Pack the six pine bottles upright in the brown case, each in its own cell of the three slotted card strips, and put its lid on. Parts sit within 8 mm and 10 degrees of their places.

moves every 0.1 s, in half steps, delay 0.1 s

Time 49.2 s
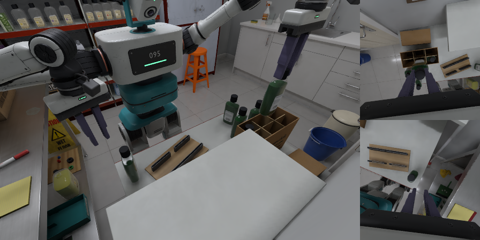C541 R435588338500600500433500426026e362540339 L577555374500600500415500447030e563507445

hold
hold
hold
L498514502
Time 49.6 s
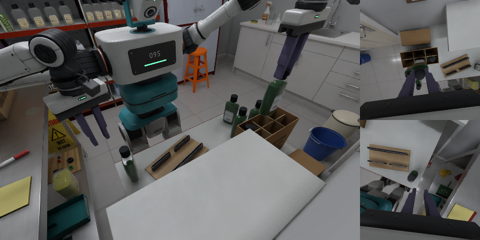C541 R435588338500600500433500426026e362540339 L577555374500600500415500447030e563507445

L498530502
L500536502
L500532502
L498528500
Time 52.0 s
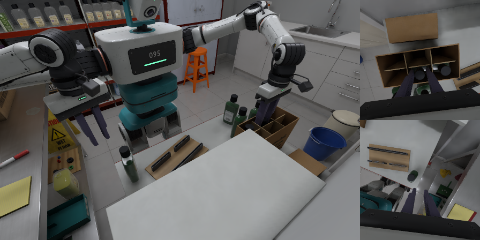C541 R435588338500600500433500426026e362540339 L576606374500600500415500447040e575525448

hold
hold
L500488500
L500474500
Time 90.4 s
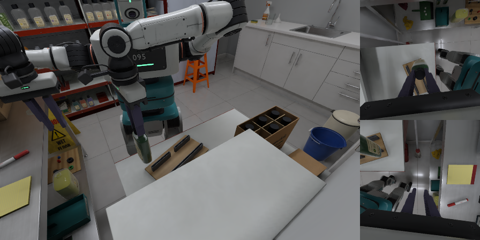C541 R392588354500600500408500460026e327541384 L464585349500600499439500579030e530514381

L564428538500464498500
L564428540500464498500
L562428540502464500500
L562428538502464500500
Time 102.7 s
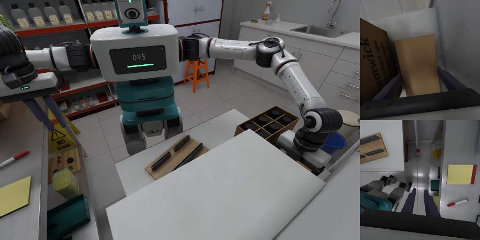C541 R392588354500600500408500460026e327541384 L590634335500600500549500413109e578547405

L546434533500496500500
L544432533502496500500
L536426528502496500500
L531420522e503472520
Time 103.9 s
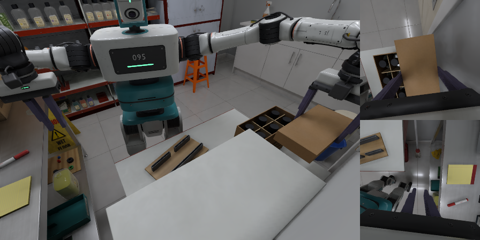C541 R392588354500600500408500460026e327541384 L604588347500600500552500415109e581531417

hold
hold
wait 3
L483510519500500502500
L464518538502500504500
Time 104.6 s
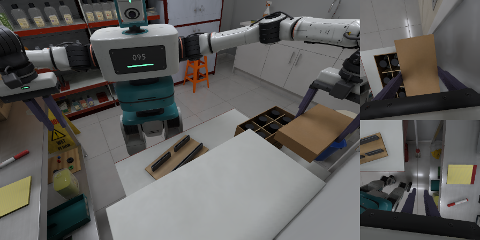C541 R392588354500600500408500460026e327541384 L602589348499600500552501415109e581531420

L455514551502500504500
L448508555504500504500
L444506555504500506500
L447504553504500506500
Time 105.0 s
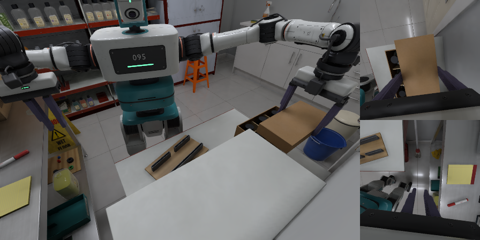C541 R392588354500600500408500460026e327541384 L592591360497600502552503415109e586535432

L455506549504500506500
L463508540504500506500
L476510527
L485512515
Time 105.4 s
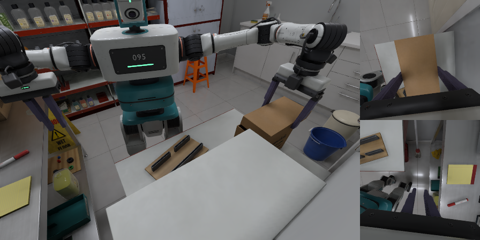C541 R392588354500600500408500460026e327541384 L584592368494600504552506415109e588539439

L492510507
L496508504
L496506502
L494506500
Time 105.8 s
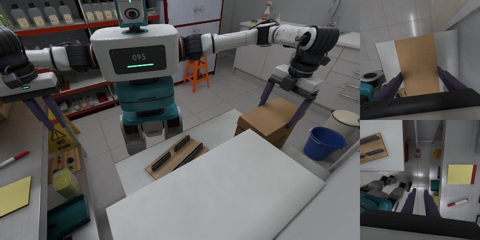C541 R392588354500600500408500460026e327541384 L582595370493600504552507415109e588540441

L496508500498500498500
L496512500496500496500
L498514500494500494500
L498516500494500494500
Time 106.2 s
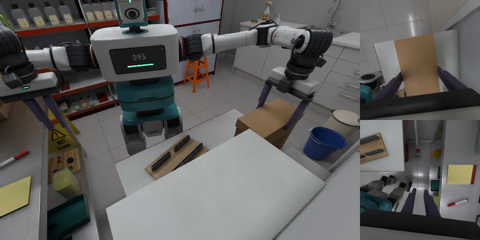C541 R392588354500600500408500460026e327541384 L582597370497600502552503415109e588542443

L500524500496500496500
L500528500498500498500
L500524500
L500518500
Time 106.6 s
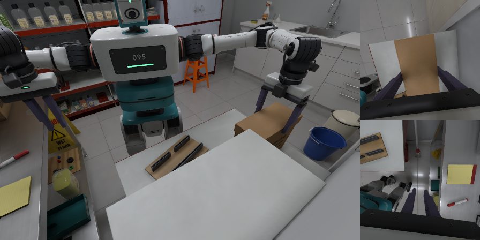C541 R392588354500600500408500460026e327541384 L582602370500600500552501414109e589543444

L500512500
L500506500
L500504500
hold
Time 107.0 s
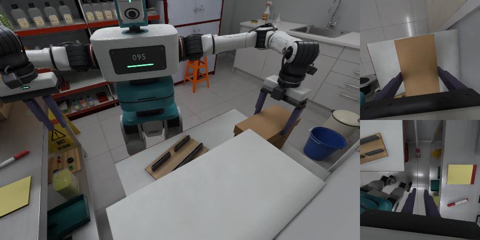C541 R392588354500600500408500460026e327541384 L582604370499600500552500415110e589544444

hold
L500502500500500498517
hold
hold
hold
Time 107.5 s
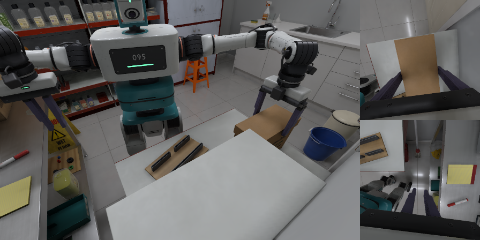C541 R392588354500600500408500460026e327541384 L582604370500600500552500415125e589544445

hold
hold
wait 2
L500492500e498488498
L500476500
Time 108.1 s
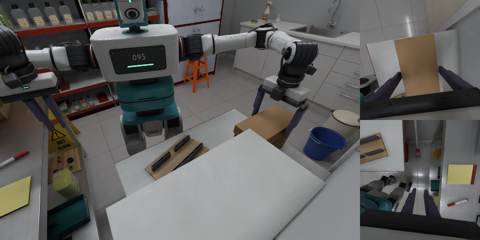C541 R392588354500600500408500460026e327541384 L582604370500600500552500415127e589543444

L500452500
L500432500
L500418500
L500414500
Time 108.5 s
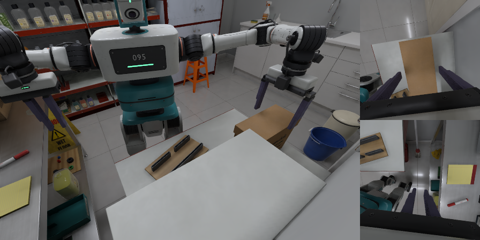C541 R392588354500600500408500460026e327541384 L582590370500600500552500415127e588539443

L500424500
L500446500
L500468500
hold
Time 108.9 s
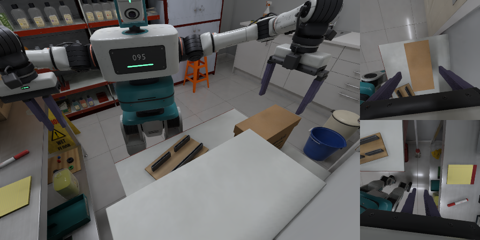C541 R392588354500600500408500460026e327541384 L582577370500600499552500415127e587536441

L500498500
hold
hold
hold
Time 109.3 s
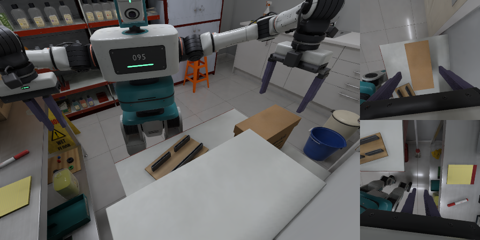C541 R392588354500600500408500460026e327541384 L582577370500600500552500415127e587535441

hold
hold
hold
hold
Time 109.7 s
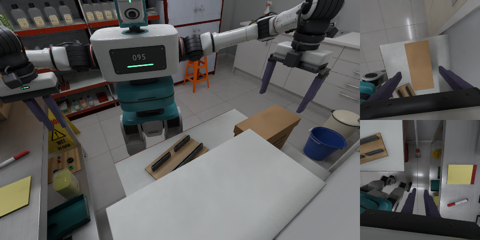C541 R392588354500600500408500460026e327541384 L582577370500600500552500415127e587535440

done
